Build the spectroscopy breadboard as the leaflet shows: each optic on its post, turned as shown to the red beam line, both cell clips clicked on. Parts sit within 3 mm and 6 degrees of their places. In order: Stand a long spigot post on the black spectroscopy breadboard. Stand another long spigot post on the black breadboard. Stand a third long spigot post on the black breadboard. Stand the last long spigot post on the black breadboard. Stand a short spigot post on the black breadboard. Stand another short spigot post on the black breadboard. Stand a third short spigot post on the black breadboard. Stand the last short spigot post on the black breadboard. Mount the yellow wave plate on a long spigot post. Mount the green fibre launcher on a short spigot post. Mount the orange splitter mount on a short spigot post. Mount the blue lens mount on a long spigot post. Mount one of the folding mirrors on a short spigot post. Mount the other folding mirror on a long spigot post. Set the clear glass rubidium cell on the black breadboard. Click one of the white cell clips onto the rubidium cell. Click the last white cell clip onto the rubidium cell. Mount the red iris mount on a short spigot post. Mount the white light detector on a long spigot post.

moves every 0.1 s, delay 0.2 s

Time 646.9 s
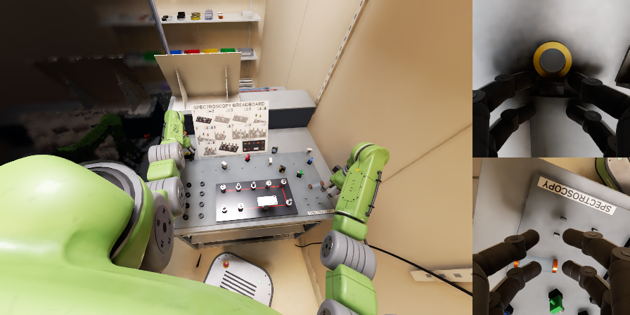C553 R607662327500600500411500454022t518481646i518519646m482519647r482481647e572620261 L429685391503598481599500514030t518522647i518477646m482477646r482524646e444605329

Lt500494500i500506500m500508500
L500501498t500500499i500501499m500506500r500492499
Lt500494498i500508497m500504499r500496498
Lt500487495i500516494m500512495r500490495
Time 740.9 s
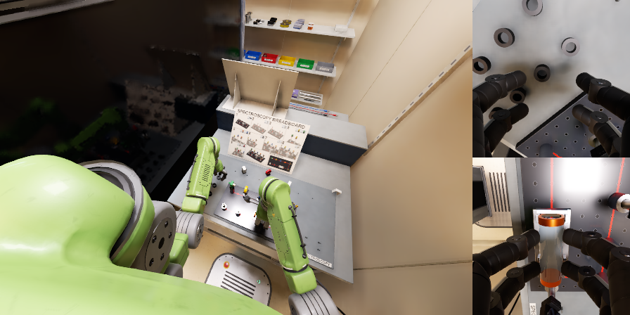C552 R530675303500600500536500593021t518482647i518519647m482517646r482480647e549637232 L474683356500600500593500537047t518531647i518468647m482469647r482531646e463628280

Rt500496500i500505500m500505501r500496500
Rt500490500i500509500m500512501r500490500
Rt500489500i500510500m500512501r500490500
hold
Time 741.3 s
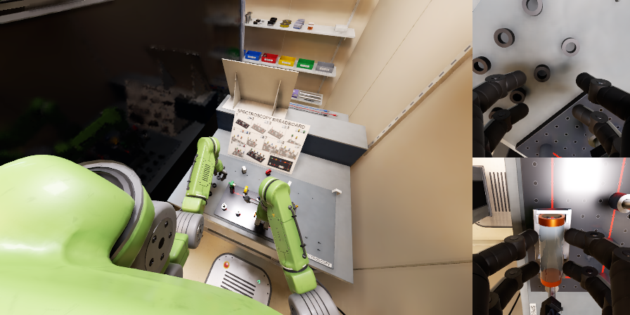C552 R530675302500600499536501593028t518478647i518523647m482521646r482478647e549637232 L474683356500600500593500537047t518531647i518468647m482469647r482531646e463628280

Rm500504500
hold
hold
hold
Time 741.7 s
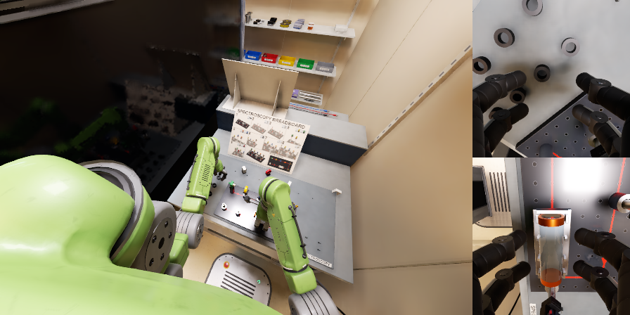C552 R530675303500600499536501593047t518469647i518531647m482531647r482469647e549637232 L474683356500600500593500537047t518531647i518468647m482469647r482531646e463628280

hold
R501498499
R501496499
R501488499501499500500
R502479501501497500500
R506480507500489500500
R513489514500479500500
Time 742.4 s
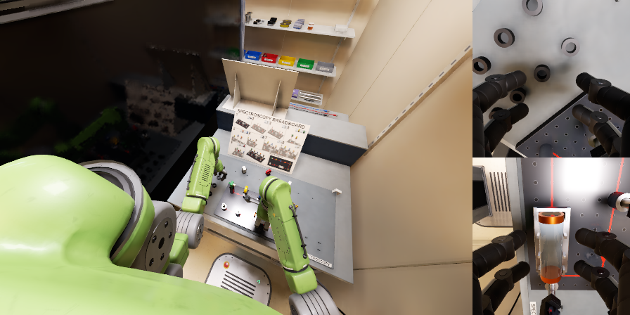C552 R530671303499600500535500594047t518469647i518531647m482531647r482469647e549634233 L474683356500600500593500537047t518531647i518468647m482469647r482531646e463628280

R520496523500467500500
R525499531500458500500
R526499535501453500500
R526499535501451500500
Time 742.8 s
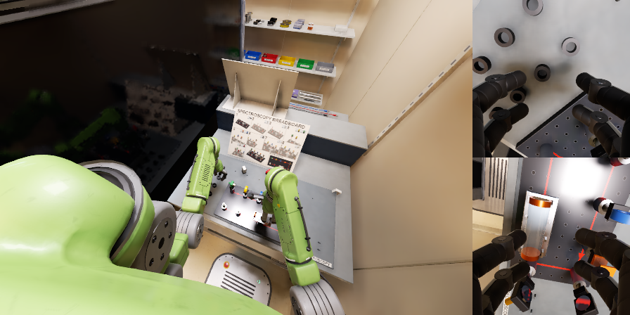C552 R537667310499600499499501600047t518469647i518531647m482531647r482469647e549629241 L474683356500600500593500537047t518531647i518468647m482469647r482531646e463628280

R525499534501450499500
R524499533501450499500
R522499532502450500500
R521499532502450500500
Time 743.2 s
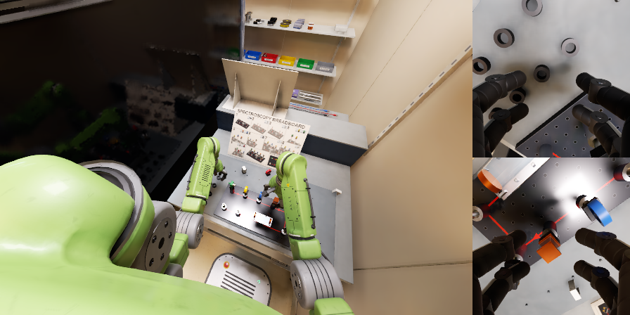C553 R547668325500600499435501576047t518469647i518531647m482531647r482469647e551624252 L474683356500600500593500537047t518531647i518468647m482469647r482531646e463628279

R521499530501450500500
R521499529501450500500
R521499528501450500500
R521501527502450500500
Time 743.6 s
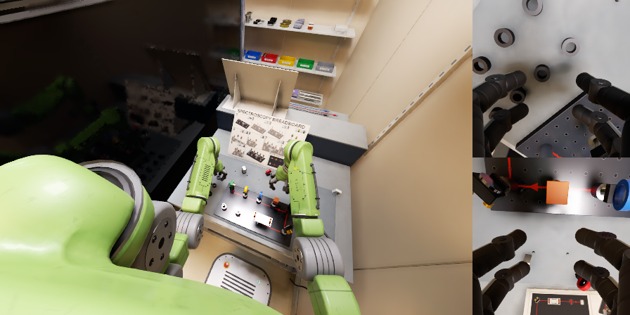C553 R556667338499600499401500513047t518469647i518531647m482531647r482469647e554618264 L474683356500600500593500537047t518531647i518468647m482469647r482531646e463628279

R521509525502451500500
R521520523501452500500
R519534519501458500500
R515543515502467500500
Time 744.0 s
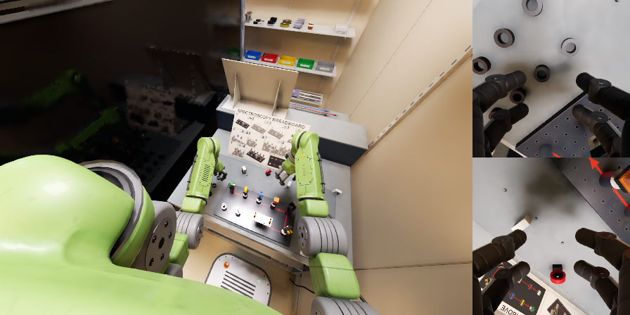C553 R565670350499600499416499445047t518469647i518531647m482531647r482469647e558612275 L474683356500600500593500537047t518531647i518468647m482469647r482531646e463628279

R509540508502479500500
R505528503502490499500
R501514500502497499500
hold
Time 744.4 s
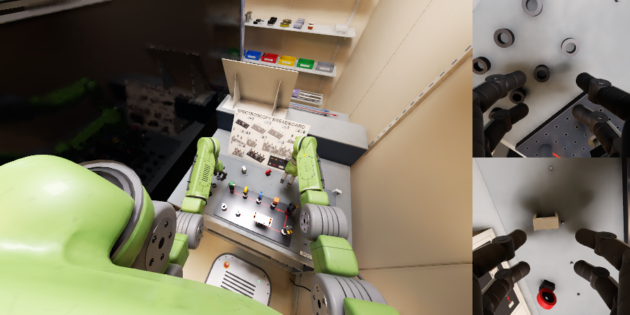C553 R571686355499600499446498416047t518469647i518531647m482532647r482469647e560614280 L473683355500600500593500537047t518531647i518468647m482469647r482531646e463628279

R499500499501500500500
hold
hold
R500502499
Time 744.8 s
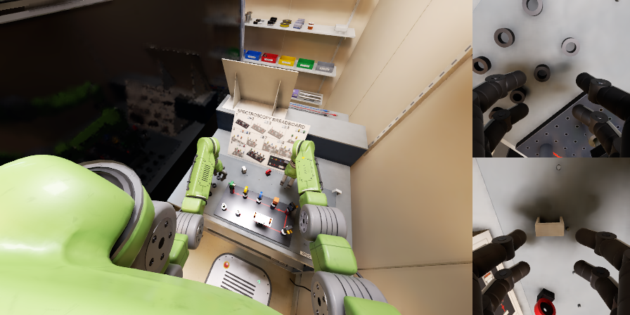C553 R571688356500600500447500415047t518469647i518531647m482532647r482469647e560615280 L474683356500600500593500537047t518531647i518468647m482469647r482531646e463628279

R500504499
R500509499
R500513499
R500513499
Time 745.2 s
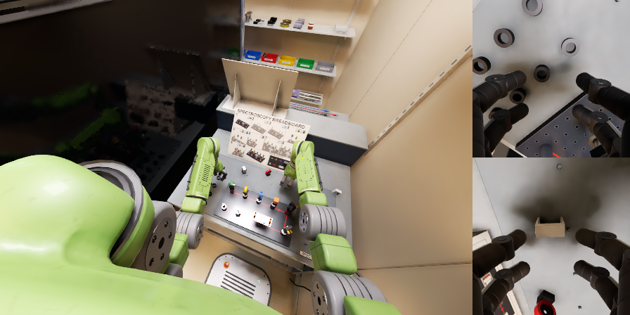C553 R571690355500600500447499415047t518469647i518531647m482532647r482469647e560615280 L473683355500600500593500537047t518531647i518468647m482469647r482531646e463628279

R500510499
R500505499
hold
hold
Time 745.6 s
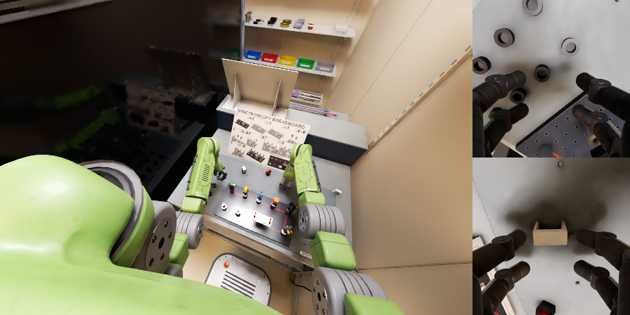C553 R571695356500600500447499415047t518469647i518531647m482532647r482469647e560616281 L473683355500600500593500537047t518531647i518468647m482469647r482531646e463628279

hold
Rt500505500i500495500m500495500r500505500
Rt500511500i500489500m500490500r500511500
Rt500513500i500488500m500488500r500513500
Ri500488500m500488500r500512500
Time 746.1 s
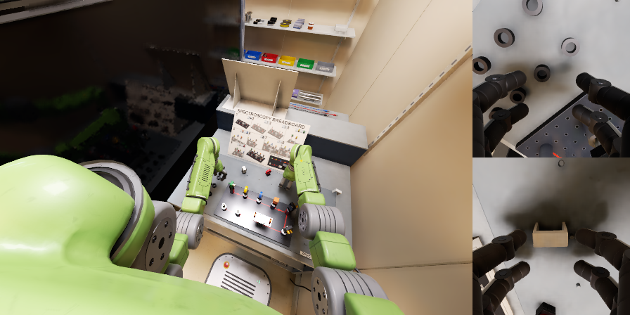C553 R571695356500600500447500415042t518472647i518529647m482529647r482471647e560617281 L473683355500600500593500537047t518531647i518468647m482469647r482531646e463628279

Rt500501500i500499500m500494500r500506500
Rt500503499i500496499r500501500
Rt500509497i500488496m500493497r500507497
Rt500516494i500480492m500485493r500516493
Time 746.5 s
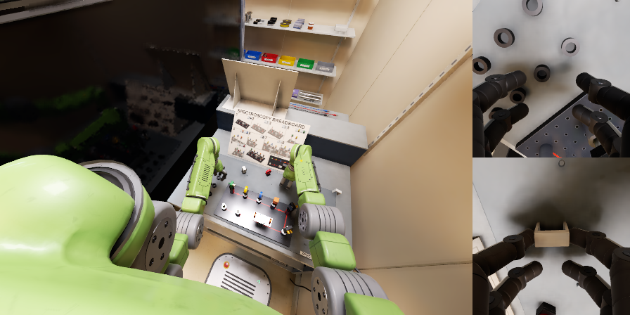C553 R571695356500600500447500415030t518478648i518524648m482517647r482483647e560616281 L473683355500600500593500537047t518531647i518468647m482469647r482531646e463628279

Rt500520492i500473489m500479490r500522490
Rm500485493r500515492
Rm500490496r500510495
Rm500491496
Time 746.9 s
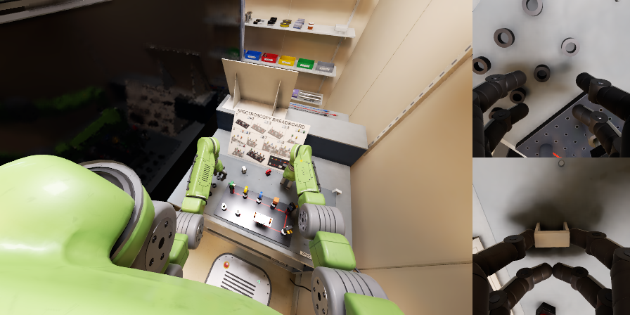C553 R571695356500600500447500415026t518480647i518522647m482506642r482495642e560616281 L473683355500600500593500537047t518531647i518468647m482469647r482531646e463628279

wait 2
R500491498500501500500
R499481496500504500500
R495464492501513500500
R491451486500524500500
R488443480500536500500
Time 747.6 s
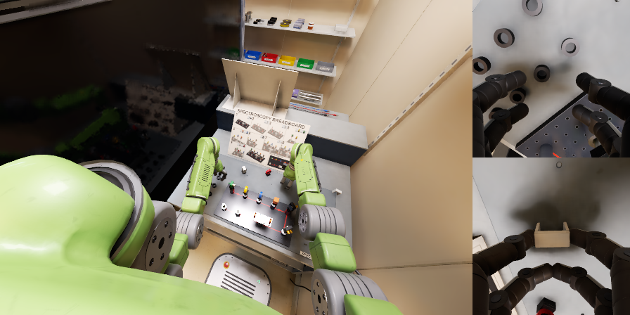C553 R570690355500600500443500418026t518480647i518522647m482506642r482495642e559616277 L473683355500600500593500537047t518531647i518468647m482469647r482531646e463628279

R485446475499544500500
R484460471499549500500
R484476470498551500500
R485489469498551501500
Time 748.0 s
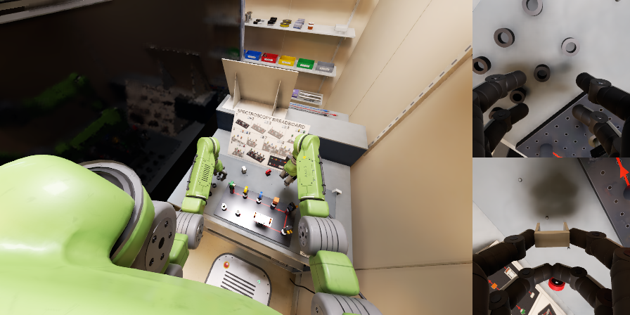C553 R565668347500600502409501458026t518480647i518522647m482506642r482495642e556616268 L473683356500600500593500537047t518531647i518468647m482469647r482531646e463628279

R485496468499550501500
R485500466499551500500
R484500464499551500500
R483501463499551501500e495510471
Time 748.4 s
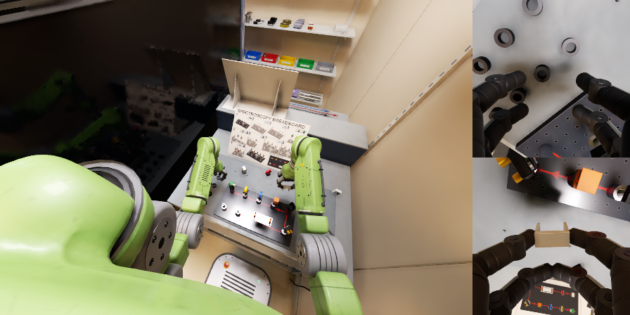C553 R559664334501600501404500529026t518480647i518522647m482506642r482495642e553621257 L474683356500600500593500537047t518531647i518468647m482469647r482531646e463628279

R482501462499551501500e495503467 Le500500501
R481500461499551500500
R480501460499551500500
R480501460500550500500
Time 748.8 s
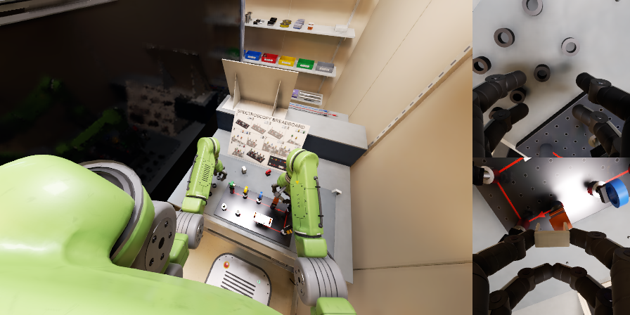C552 R552665319501600501448500585026t518480647i518522647m482506642r482495642e551626243 L474684356500600500593500537047t518531647i518468647m482469647r482531646e463629279

R479501462500548500500
R481501468499541501500
R485501475499532501500
R491504484499520500500
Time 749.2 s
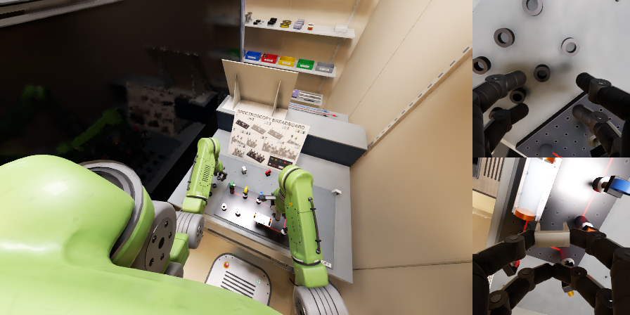C552 R543665304502600501515499599026t518480647i518522647m482506642r482495642e550630231 L474684356500600500593500537047t518531647i518468647m482469647r482531646e463629280

R496506492499509500500
R498505497
hold
R500500498500500500500
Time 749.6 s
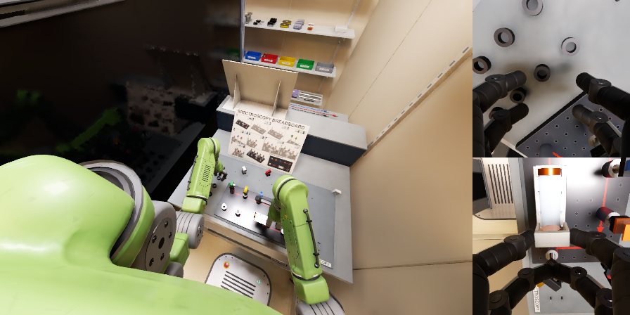C552 R540666299501600500539500592026t518480647i518522647m482506642r482495642e551632228 L474684356500600500593500537047t518531647i518468647m482469647r482531646e463629280

hold
R500500498
R500501499
R500502499
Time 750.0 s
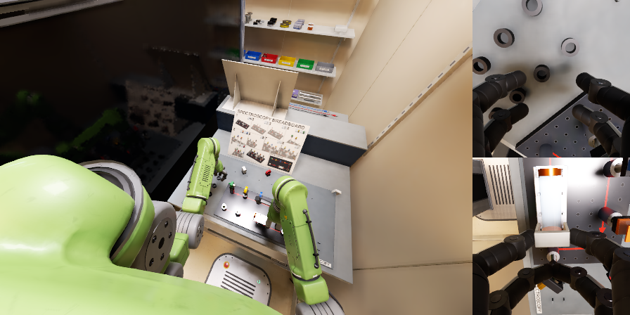C552 R539667298501600500539500592026t518480647i518522647m482506642r482495642e551632227 L474684356500600500593500537047t518531647i518468647m482469647r482531646e463629280

R501503499500500499500e500500500
R501503499e500498500
R499503499499500496500
R498502500497500492500
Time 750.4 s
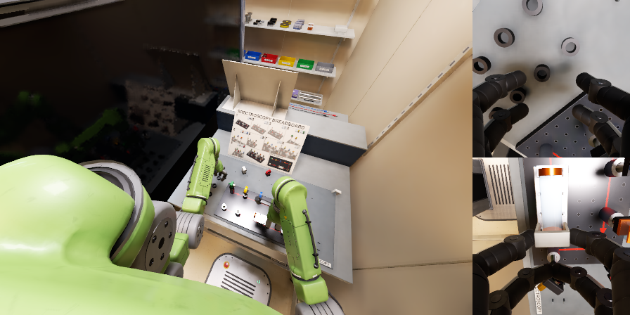C552 R540668298502600499539500592026t518480647i518522647m482506642r482495642e551632227 L474685356500600500593500537047t518531647i518468647m482469647r482531646e463629280

R497502500496500490500
R497502500496500490500
R497502500497500491500
R498501500497500491500
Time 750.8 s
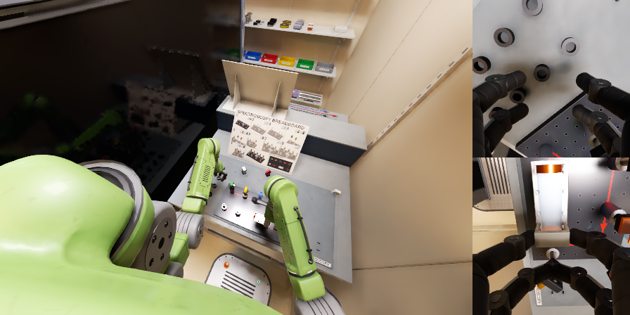C552 R539670299513599495539500592026t518480647i518522647m482506642r482495642e549629231 L474685356500600500593500537047t518531647i518468647m482469647r482531646e463629280

R498502500
R498504499
R498504499
R498502500
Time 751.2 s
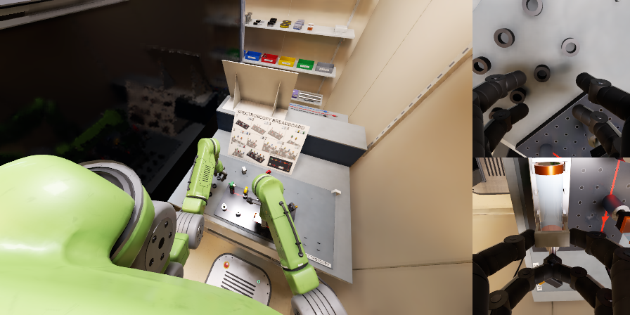C552 R539671299523597491539499592026t518480647i518522647m482506642r482495642e548627233 L474685356500600500593500537047t518531647i518468647m482469647r482531646e463629279

R500501499501500503500
R502501498502500506500
R503502498503500507500
R503502498503500507500
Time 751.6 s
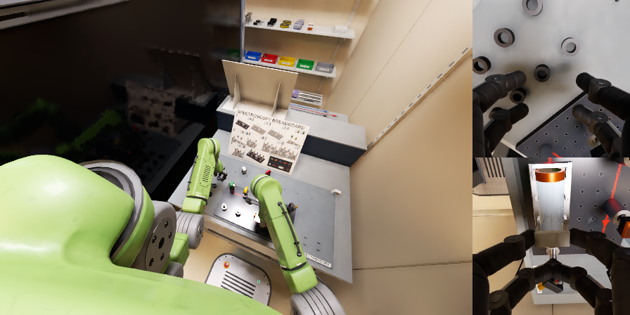C552 R538672299520598492539500592026t518480647i518522647m482506642r482495642e549629232 L474685356500600500593500537047t518531647i518468647m482469647r482531646e463629279

R504502497503500507500
R504502497503500507500
R503503498503500507500
R503503498503500507500
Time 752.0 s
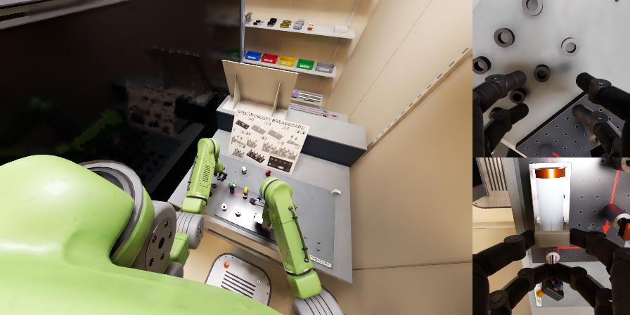C552 R539673298510599496539500592026t518480647i518522647m482506642r482495642e550634229 L474685356500600500593500537047t518531647i518468647m482469647r482531646e463629280

R502504498
R501504498
R500503499
hold
